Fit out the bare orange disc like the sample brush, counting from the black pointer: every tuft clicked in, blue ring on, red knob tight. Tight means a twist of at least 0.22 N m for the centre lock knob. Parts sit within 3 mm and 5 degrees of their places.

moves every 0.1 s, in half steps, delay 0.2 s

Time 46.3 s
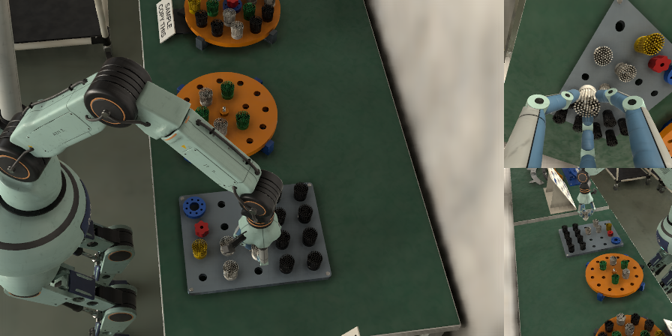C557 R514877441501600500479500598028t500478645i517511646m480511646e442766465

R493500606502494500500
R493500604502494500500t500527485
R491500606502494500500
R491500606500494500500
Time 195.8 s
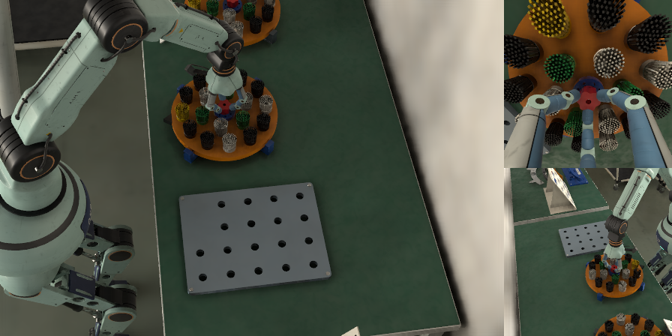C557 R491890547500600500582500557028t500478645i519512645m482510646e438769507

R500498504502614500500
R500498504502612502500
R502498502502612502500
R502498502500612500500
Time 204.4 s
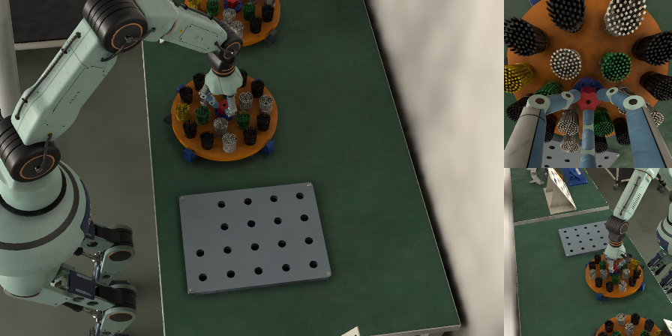C557 R491890547500600500599500487028t500478645i520512646m482511645e438769507

R502496502500544500500
R502498502500544500500m533485478
R502496502502546500500
R502496502502546500500
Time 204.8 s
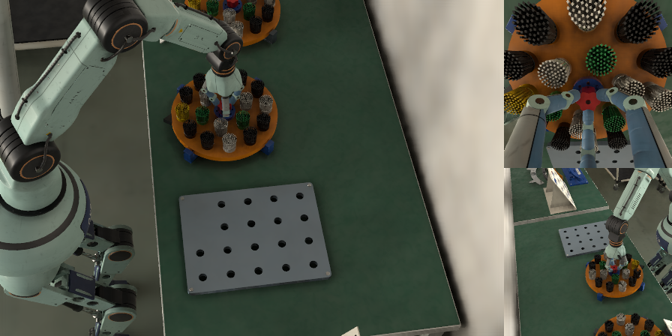C557 R491890547500600499589500454028t500478645i520512646m482511645e438769507

R502496502500544500500
R502496502500544500500
R502496502502546500500
R502496502502546500500
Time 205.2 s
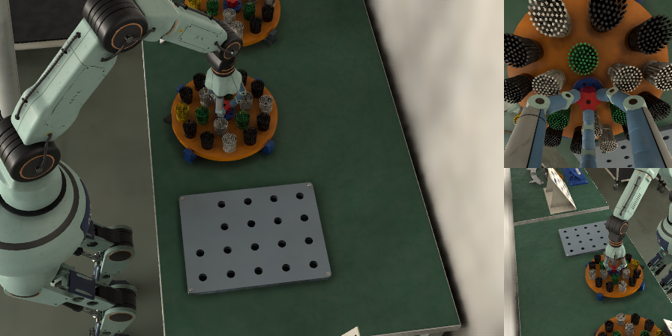C557 R491890547500600499568500427028t500478645i520511646m482511645e438769507

R502496502500546500500
R504496502500546500500i464478471m531484479
R504496502502546500500
R504496502502546500500
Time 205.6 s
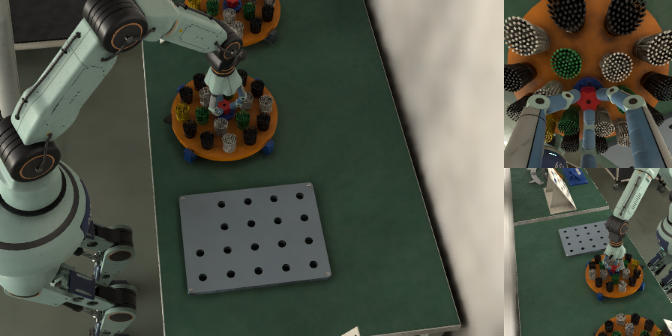C557 R490890547500600499539499408028t500478645i521511646m483512645e438769507

R504496502500544500500
R504496502500534500500i462480471m529482480
R506496501502522498500i461481471m527481480
R502500500500496500500
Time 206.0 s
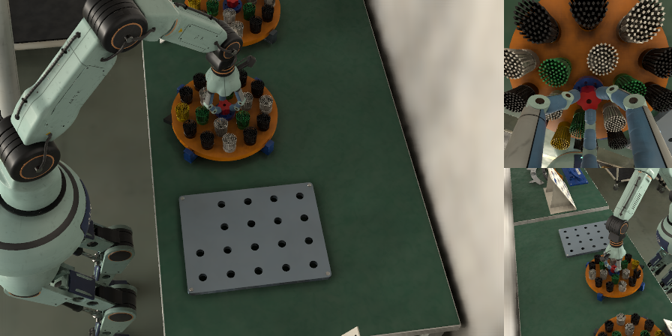C557 R490890547500600499509499400028t500478645i523509647m486514645e438769507

Rt501527484i460482471m526480481
hold
hold
hold
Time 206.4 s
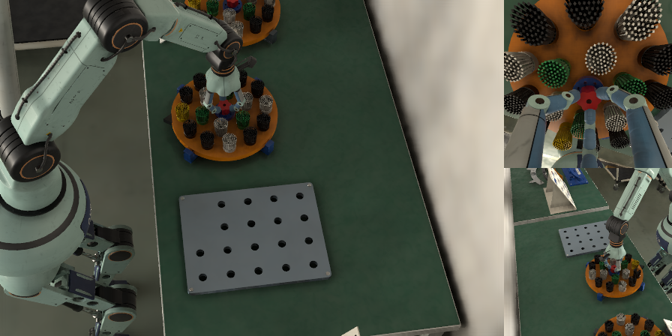C557 R490890547500600499511499401028t500478645i522510647m485513645e438769507

R500500500502512500500t501527484i460482471m527480481
R500500500502522500500
R502500500502526500500t501527484i459483470m526479481
R502500500502526500500
R502500500500518500500
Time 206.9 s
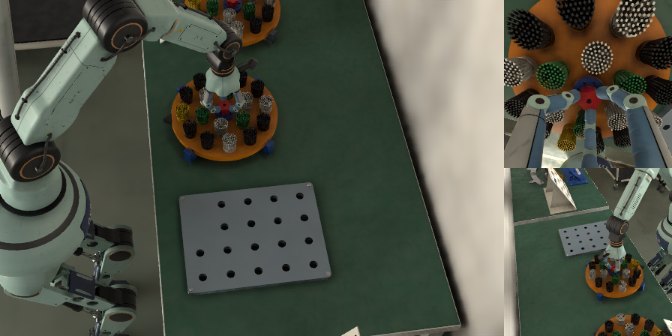C557 R490890547500600500498500400028t500478645i523510647m485513645e438769507

Rt501527484i458484470m524478481
Rt501527484
Rt501527484m524477481
Rt501521489i466487480m519482487
R502498500502498500500t500507497i487495495m507494497
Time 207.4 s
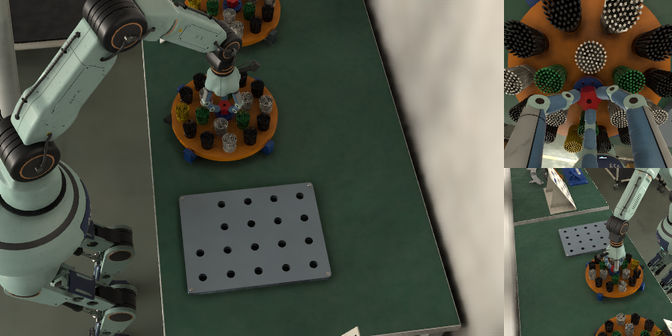C557 R490890547500600500491500400028t500478645i522510647m485513645e438769507

R502498500502494500500t500499500i501500500m499501500
Rt500497500i502501500m498502500
R502496500t500495500i504502500m496502500
R500474500t500493500i504504499m491502500
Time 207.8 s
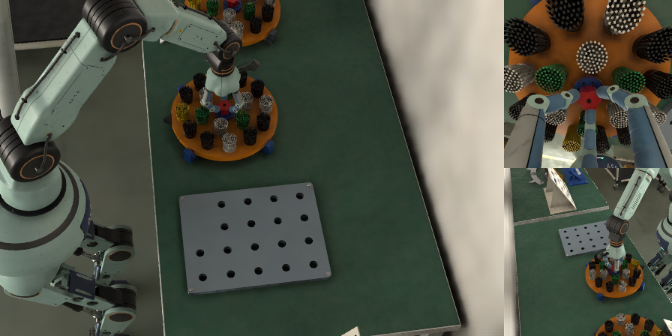C557 R490890547500600500494500400033t500476646i525511647m483515646e438769507

R498448500t500494501i503504500m490502501
R494426495t500497501i501503500m493500501
R489414491
R472412481i499501500
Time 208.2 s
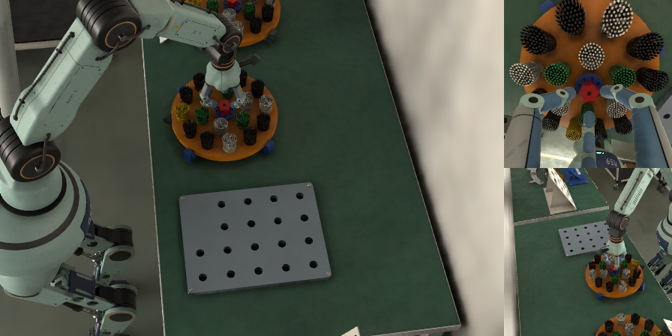C557 R490880547500600501494501400046t500469646i528514647m474516646e433764504

R453424467
R440438457
R434454455
R446470462
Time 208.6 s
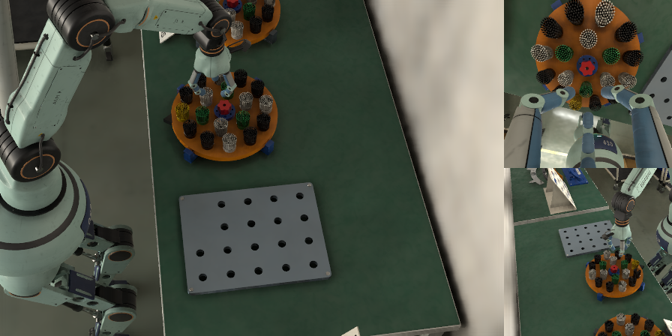C557 R481863541501600501494501400046t500469647i527515647m473516647e420754494

R461480472
R480492484
R492498495
hold
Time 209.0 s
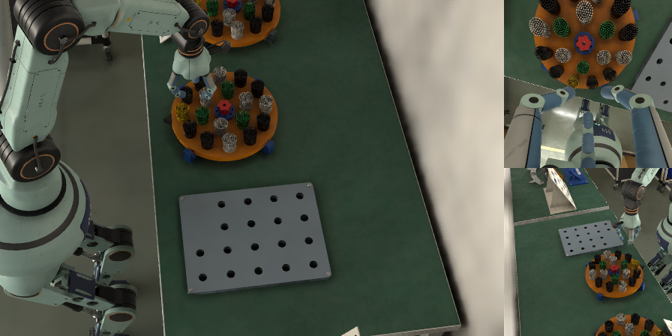C557 R472858534500600501494501400046t500469647i527515647m473516647e411750488

hold
hold
hold
hold
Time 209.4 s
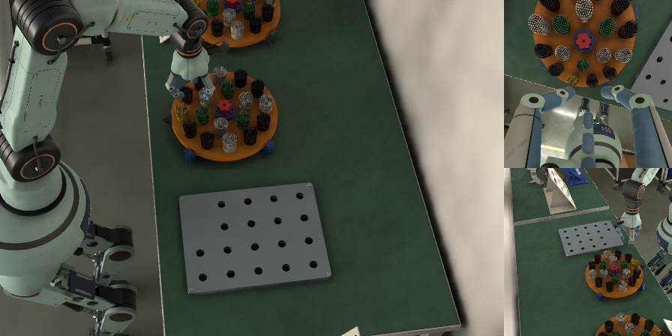C557 R472858534500600501494501400046t500469647i527515647m473516647e411750488

hold
hold
hold
hold
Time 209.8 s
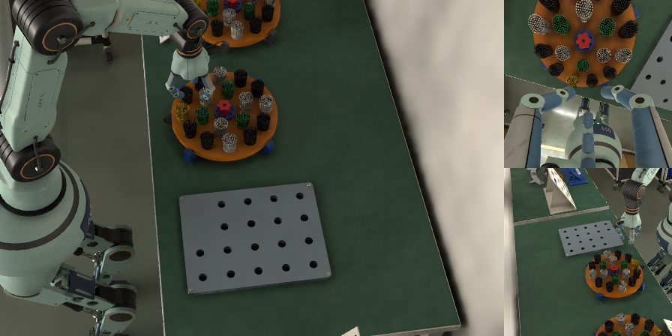C557 R472858534500600500494500400046t500469647i527515647m473516647e411750488

hold
hold
hold
hold
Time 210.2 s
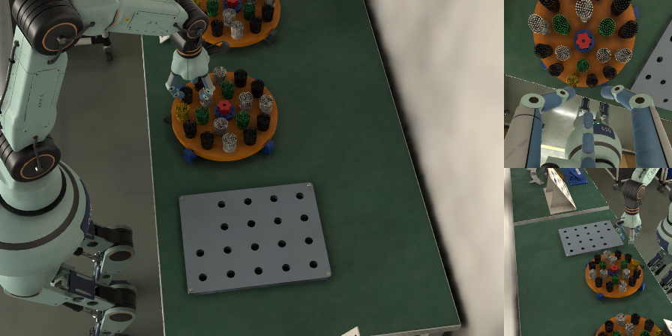C557 R472858534500600500494500400046t500469647i527515647m473516647e411750488

done
